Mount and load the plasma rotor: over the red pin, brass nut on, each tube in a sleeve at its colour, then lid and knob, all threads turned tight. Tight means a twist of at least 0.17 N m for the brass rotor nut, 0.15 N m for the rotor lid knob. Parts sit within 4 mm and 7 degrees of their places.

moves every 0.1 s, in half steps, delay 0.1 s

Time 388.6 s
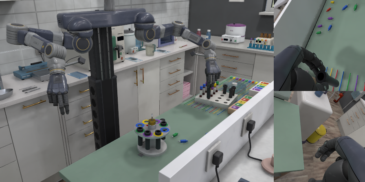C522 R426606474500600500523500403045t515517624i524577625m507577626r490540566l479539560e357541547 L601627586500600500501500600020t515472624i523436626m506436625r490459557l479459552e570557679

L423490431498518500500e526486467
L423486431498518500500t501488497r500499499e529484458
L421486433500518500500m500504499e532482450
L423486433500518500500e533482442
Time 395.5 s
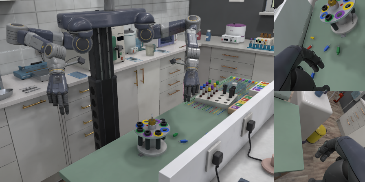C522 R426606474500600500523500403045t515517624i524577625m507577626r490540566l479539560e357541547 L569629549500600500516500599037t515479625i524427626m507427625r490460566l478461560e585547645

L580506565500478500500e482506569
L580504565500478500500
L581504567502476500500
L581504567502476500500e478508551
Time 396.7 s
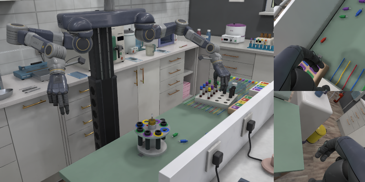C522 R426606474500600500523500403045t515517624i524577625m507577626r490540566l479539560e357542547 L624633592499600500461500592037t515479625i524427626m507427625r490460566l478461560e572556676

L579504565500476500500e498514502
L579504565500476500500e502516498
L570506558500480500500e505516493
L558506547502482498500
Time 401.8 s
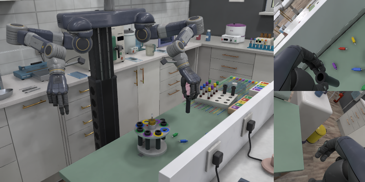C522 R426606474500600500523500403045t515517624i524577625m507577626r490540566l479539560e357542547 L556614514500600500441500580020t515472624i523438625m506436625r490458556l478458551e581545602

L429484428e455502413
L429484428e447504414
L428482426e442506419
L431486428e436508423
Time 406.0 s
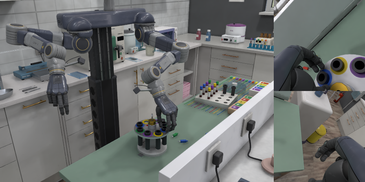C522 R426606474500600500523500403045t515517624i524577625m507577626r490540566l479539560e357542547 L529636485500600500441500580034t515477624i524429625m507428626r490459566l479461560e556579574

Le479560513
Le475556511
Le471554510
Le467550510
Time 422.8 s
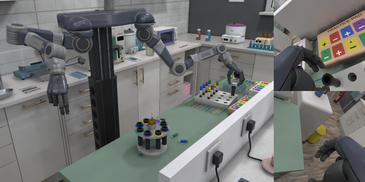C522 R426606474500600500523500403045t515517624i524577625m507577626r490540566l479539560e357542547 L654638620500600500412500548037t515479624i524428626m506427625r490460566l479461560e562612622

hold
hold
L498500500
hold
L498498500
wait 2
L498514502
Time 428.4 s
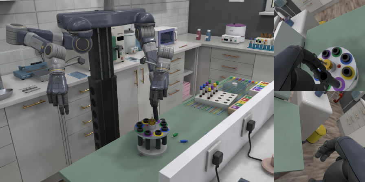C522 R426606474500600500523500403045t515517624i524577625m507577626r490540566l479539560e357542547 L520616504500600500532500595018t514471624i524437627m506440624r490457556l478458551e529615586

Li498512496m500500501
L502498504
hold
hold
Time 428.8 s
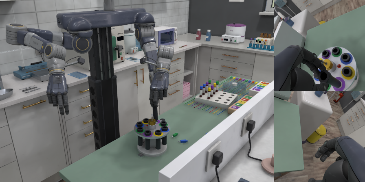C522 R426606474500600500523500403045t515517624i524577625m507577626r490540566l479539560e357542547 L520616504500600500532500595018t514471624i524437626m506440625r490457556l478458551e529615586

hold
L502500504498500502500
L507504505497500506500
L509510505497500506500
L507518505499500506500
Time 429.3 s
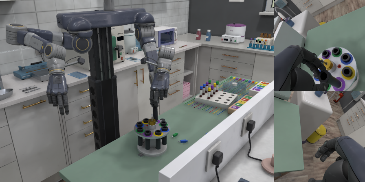C522 R426606474500600500523500403045t515517624i524577625m507577626r490540566l479539560e357542547 L521617504497600499532502595018t514471624i524437626m506440625r490457556l478458551e529616587

L502534504
L500548504
L500558504
L502560502
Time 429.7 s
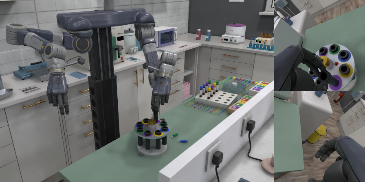C522 R426606474500600500523500403045t515517624i524577625m507577626r490540566l479539560e357542547 L521625504494600499532503595018t514471624i524437626m506440625r490457556l478458551e528620592

L502550504
L500534504t503491498i498508498
L500518504t501497499i499503499
L500508504t500501500i500499500m500499500
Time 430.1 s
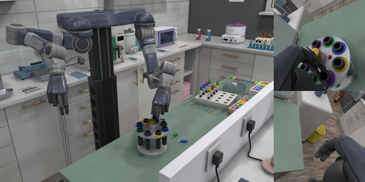C522 R426606474500600500523500403045t515517624i524577625m507577626r490540566l479539560e357542547 L522635504495600499532503595018t514471624i524436627m506440625r490457556l478458551e526622596

Lt500502500i500498500m500498500
Lt500504500i500497500m500496500
Lt500505500i500497500m500495500
Lt500505500i500493499m500491500r500502504l500501503
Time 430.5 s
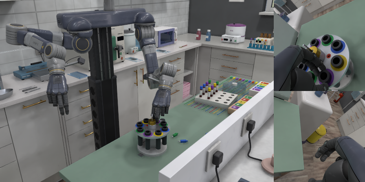C522 R426606474500600500523500403045t515517624i524577625m507577626r490540566l479539560e357542547 L522636504495600499532503595025t514474624i524433627m506437625r490457556l478458551e526622596

Lt501502500i499495499m500493500
Li499497499r500502507l501502506
L503488506500500496500l500501503
L512470515501498492500i500501500r500500504
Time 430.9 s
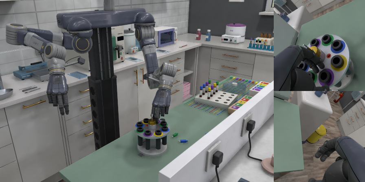C522 R426606474500600500523500403045t515517624i524577625m507577626r490540566l479539560e357542547 L522636504495600499532503595034t515478624i524428626m506429625r490459561l479460555e526622596

L528464533503494492500t500497500m500501500r500500504l500500504
L551480556501490494500t500492499i500504499m500503499r500500501l501500502
L569496572502486498500t500498500i500501500m500501500r500500502l501500503
L574500576500484500500t500495499i500504499m500503499r500500499l501500500
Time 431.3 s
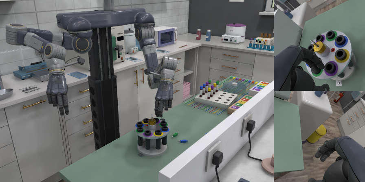C522 R426606474500600500523500403045t515517624i524577625m507577626r490540566l479539560e357542547 L530631513500600500526500597027t515473624i524430625m506431625r490459565l479461558e528624601

L572500576500486500500t500503500i500501500m500500501r500500501l500500501
L572498574502486500500
L572498574502486500500
L572500574500486500500
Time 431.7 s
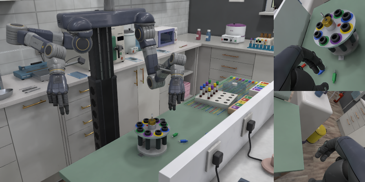C522 R426606474500600500523500403045t515517624i524577625m507577626r490540566l479539560e357542547 L547630529500600500515500599028t515475624i524432625m506431626r490460566l479461559e528627610

L572500574500486500500
L572500574500484500500
L570498576502484500500
L568498578502486500500
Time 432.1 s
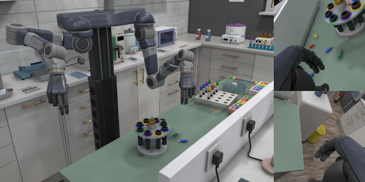C522 R426606474500600500523500403045t515517624i524577625m507577626r490540566l479539560e357542547 L563631545500600499503501600029t515475624i524432625m506431626r490459566l478461559e528629615

L566500581500486500500
L561500583500486500500
L557500586500486500500
L555500586500484500500
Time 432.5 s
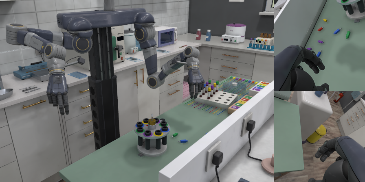C522 R426606474500600500523500403045t515517624i524577625m507577626r490540566l479539560e357542547 L577630563500600499492501600029t515475624i524432625m506431626r490459566l478461559e529629619

L551498588502484500500
L547498591502486500500
L544500593500486500500
L540500596500486500500
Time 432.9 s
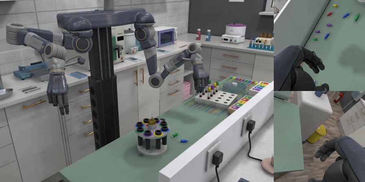C522 R426606474500600500523500403045t515517624i524577625m507577626r490540566l479539560e357542547 L588630583500600499480501598029t515475624i524432625m506431626r490459566l478461559e531629621

L538500596502486500500
L536500596502486500500
L533500591500486500500
L530500579500488500500
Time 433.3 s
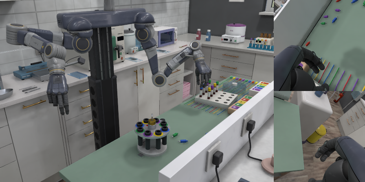C522 R426606474500600500523500403045t515517624i524577625m507577626r490540566l479539560e357542547 L597631604500600500470500595029t515475624i524432625m506431626r490459566l478461559e536628623

L524506562502490500500e518496518
L515518536e500502516
L506520517500498500500
L501510506
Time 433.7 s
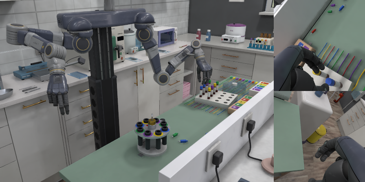C522 R426606474500600500523500403045t515517624i524577625m507577626r490540566l479539560e357542547 L601633615500600500464500593029t515475624i524432625m506431626r490459566l478461559e537628626

L498502502
hold
hold
hold
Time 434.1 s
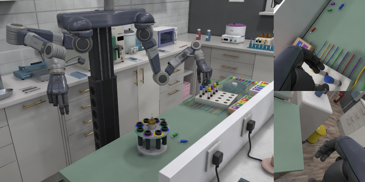C522 R426606474500600500523500403045t515517624i524577625m507577626r490540566l479539560e357542547 L601634616500600500464500593029t515475624i524432625m506431626r490459566l478461559e537628626

hold
L498500500
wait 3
L500516502
L500532502t500497500i500503500m500505499
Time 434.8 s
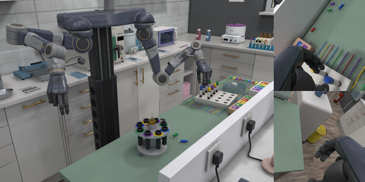C522 R426606474500600500523500403045t515517624i524577625m507577626r490540566l479539560e357542547 L601634615500600500464500593029t515475624i524432625m506431626r490459566l478461559e536628626

L498534502t500496500i500504500
L498528502m500505500
L498516502t500497500i500504500m500504500
L498504502t500497500i500504500m500504500
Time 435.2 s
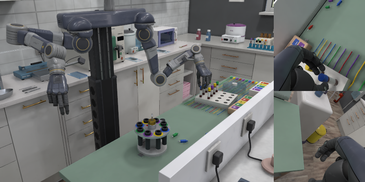C522 R426606474500600500523500403045t515517624i524577625m507577626r490540566l479539560e357542547 L601641615500600500464500593021t515472624i524435625m506436625r490459566l478461559e532629627

Lt500497500i500504500m500505500
Lt500497500i500504500m500505500
Lt500497500i500504500m500505500
Lt500501500i500504500m500501500
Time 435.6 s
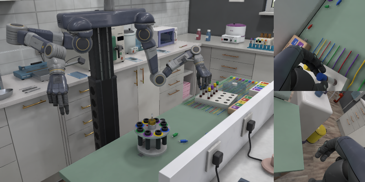C522 R426606474500600500523500403045t515517624i524577625m507577626r490540566l479539560e357542547 L601641615500600500464500593013t515469624i524440625m506441626r490459566l478461559e532629627

Li500504500m500499500
Li500505500
Lt500496499i500500499m500502499
Lt501491498i499501499m500505498r500500498l500500499
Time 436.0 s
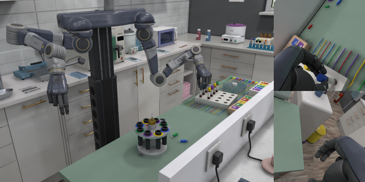C522 R426606474500600500523500403045t515517624i524577625m507577626r490540566l479539560e357542547 L601641615500600500464500593013t515471624i524444626m506441626r490459566l478461559e532629627

Lt501492499m500504499r500500497l501500497
L500496502
L500470502t500493499i499504499m500504499r500500497
L498442498t500493498m500505498r500500497l500500498
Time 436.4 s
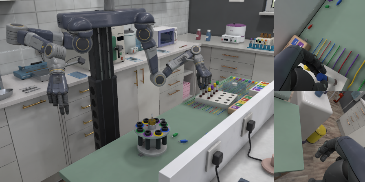C522 R426606474500600500523500403045t515517624i524577625m507577626r490540566l479539560e357542547 L601640615500600500464500593011t515468624i523442625m506442626r490460563l479461557e534629627

L490440469l500500498
L482452432r500500497l500500498
L475468410l501499498
L472478401r500499497l500499498
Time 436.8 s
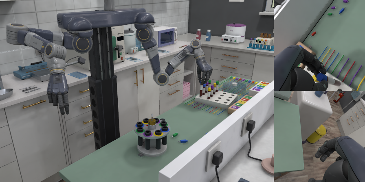C522 R426606474500600500523500403045t515517624i524577625m507577626r490540566l479539560e357542547 L598628605500600500464500593011t515469624i523443625m507443625r490460560l479460554e536628623

L469482399i500503499l500499498
L470482401
L470484401r499499499l500499499
L468482401
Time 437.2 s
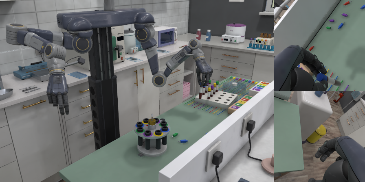C522 R426606474500600500523500403045t515517624i524577625m507577626r490540566l479539560e357542547 L592625582500600500464500593011t515469624i524443625m507443625r490459558l479459552e534628619

L462482404
L454482407
L449480412
L443480414
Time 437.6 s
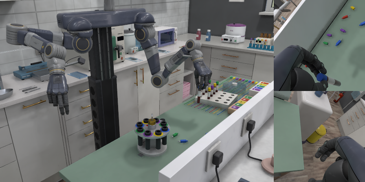C522 R426606474500600500523500403045t515517624i524577625m507577626r490540566l479539560e357542547 L582621560500600500464500593011t515469624i524443625m507443625r490458557l478458552e535626613

L438482419
L432482424
L425480429
L421480431
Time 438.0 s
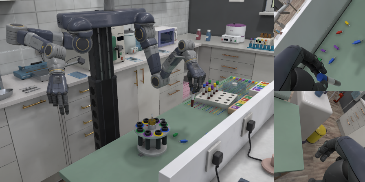C522 R426606474500600500523500403045t515517624i524577625m507577626r490540566l479539560e357542547 L568617541500600500464500593011t515468624i524443625m507443625r490458557l478458552e534624606

L418482438
L414482442
L413482444
L413482444
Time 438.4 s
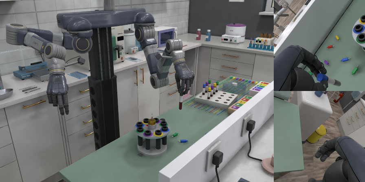C522 R426606474500600500523500403045t515517624i524577625m507577626r490540566l479539560e357542547 L549613527500600500464500593011t515468624i524443625m507443625r490458557l478458552e531621597

L413482444
L413480444
L411480446
L413482446
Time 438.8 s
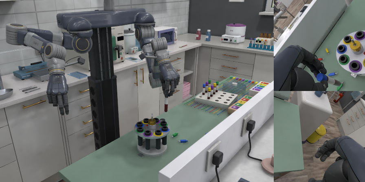C522 R426606474500600500523500403045t515517624i524577625m507577626r490540566l479539560e357542547 L529609513500600500464500593011t515468624i524443625m507443625r490458557l478458552e526616586

L413482444
L413482446
L421490451
L435502460
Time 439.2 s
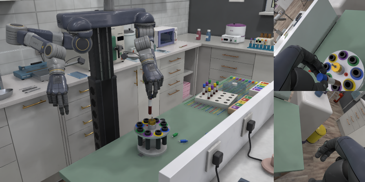C522 R426606474500600500523500403045t515517624i524577625m507577626r490540566l479539560e357542547 L509605501500600500464500593010t515468624i524443625m507443625r490458557l478458552e519608576

L459518477t501492498r500499499
L483528492t501493498l500500499
L498522500
hold
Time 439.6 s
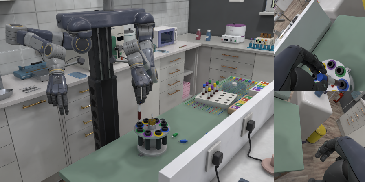C522 R426606474500600500523500403045t515517624i524577625m507577626r490540566l479539560e357542547 L501610495500600500464500593010t516468624i524443625m507443625r490457556l478458551e516608576

L500500504t500493498
hold
hold
hold
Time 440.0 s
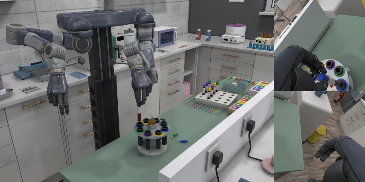C522 R426606474500600500523500403045t515517624i524577625m507577626r490540566l479539560e357542547 L501610495500600500464500593010t516468624i524443625m507443625r490457556l478458551e516608576

L502498504
L503498506
hold
hold
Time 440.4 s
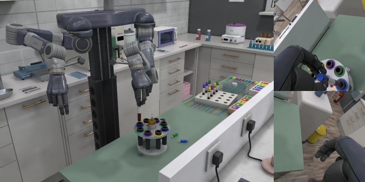C522 R426606474500600500523500403045t515517624i524577625m507577626r490540566l479539560e357542547 L502610496500600500464500593010t516468624i524443625m507443625r490457556l478458551e516608576

hold
L502512502498500500500
L502526502496500499500
L500540504
L500552504
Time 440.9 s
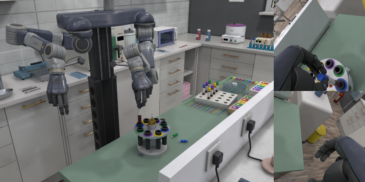C522 R426606474500600500523500403045t515517624i524577625m507577626r490540566l479539560e357542547 L502614495501600498464502593010t516468624i524443625m507443625r490457556l478458551e516612579

L502564504
L502570504
L500560504
L500544504t499495499i499502499m499504498
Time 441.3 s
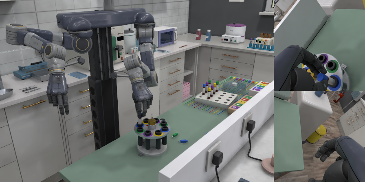C522 R426606474500600500523500403045t515517624i524577625m507577626r490540566l479539560e357542547 L502629496501600498464502593010t516468624i524443625m507443625r490457556l478458551e517617586

L500524504t500498500i500501500m500501500
Lt500501500i500499500m500499500
L500500502t500502500i500498500m501497500
Lt500503500i500496500m500496500
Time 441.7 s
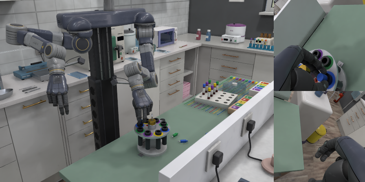C522 R426606474500600500523500403045t515517624i524577625m507577626r490540566l479539560e357542547 L502633496501600498464502593012t516469624i524443625m506442626r490457556l478458551e517618587

Lt500504500i500495500m500495500
Lt500506500i500489500m500490500r500501502l501501504
Lt500503500i500492500m500492500r500502506l500501503
Lt499502500m500495500r500500505l501502506
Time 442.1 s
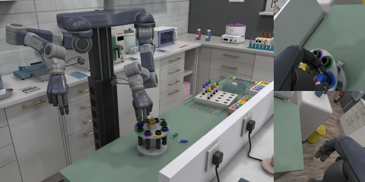C522 R426606474500600500523500403045t515517624i524577625m507577626r490540566l479539560e357542547 L502634495501600498464502593025t516475624i524434625m507434625r490458558l478459553e517618587

L502478504r500500502l500501503
L505450505502500500500r500500502l500500503
L520432516502500502500r500500502l500500502
L542428531502500502500r500500502
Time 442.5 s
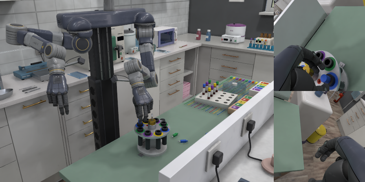C522 R426606474500600500523500403045t515517624i524577625m507577626r490540566l479539560e357542547 L503626496501600499464501593029t515476624i524431625m507431625r490459562l478460557e517616584

L564448547r500500502
L580478557l501500501
L586500562
L586506562r500501501
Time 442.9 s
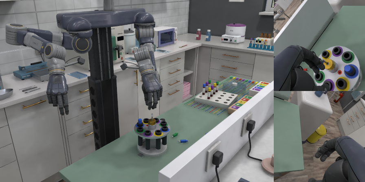C522 R426606474500600500523500403045t515517624i524577625m507577626r490540566l479539560e357542547 L518618506500600499463501593029t515476624i524431625m507431625r490459564l479461559e523619590

L586508560
L586508560r500501501
L586508560
L586510562
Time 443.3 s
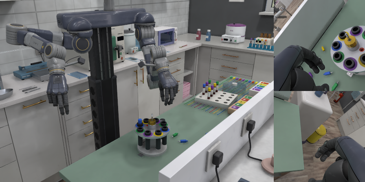C522 R426606474500600500523500403045t515517624i524577625m507577626r490540566l479539560e357542547 L537620519500600500464500593029t515476624i524431625m507431625r490460565l479461559e527624600

L584510564
L584508564
L583508566
L579508571
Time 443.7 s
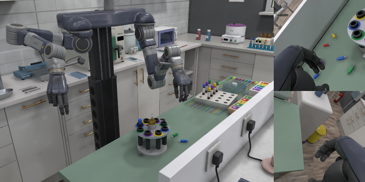C522 R426606474500600500523500403045t515517624i524577625m507577626r490540566l479539560e357542547 L556622533500600500464500593029t515476624i524431625m507431625r490460566l479461559e529627608

L576508573
L574508576
L572508578
L568510580
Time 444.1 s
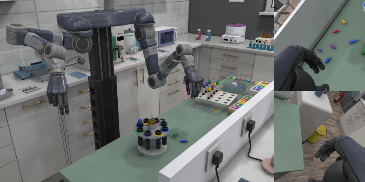C522 R426606474500600500523500403045t515517624i524577625m507577626r490540566l479539560e357542547 L573624549500600499464501593029t515476624i524431625m507431625r490460566l479461559e530628614

L565510583
L563508585
L559508587
L555508590
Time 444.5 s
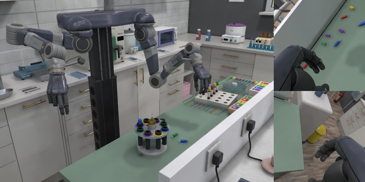C522 R426606474500600500523500403045t515517624i524577625m507577626r490540566l479539560e357542547 L588626568500600499464501593029t515476624i524431625m507431625r490460566l479461559e533628618

L554510592
L554510592
L553508590
L551508590
